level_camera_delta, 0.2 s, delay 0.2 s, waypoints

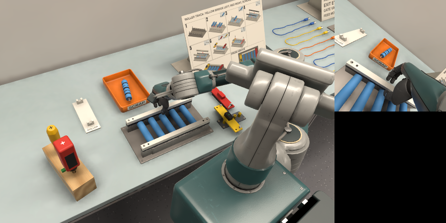R 19 800 718, -2 100 0, -48 -1 88, 25, tips 14 26 124, 23 67 126, 6 66 126, -10 40 58, -22 39 53. Base. Camera 865, 4 75 66, 100 -6 0

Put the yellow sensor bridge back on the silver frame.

R505485500501500499510t501495500i500506500m500507500r500500505l500501505 B500500500
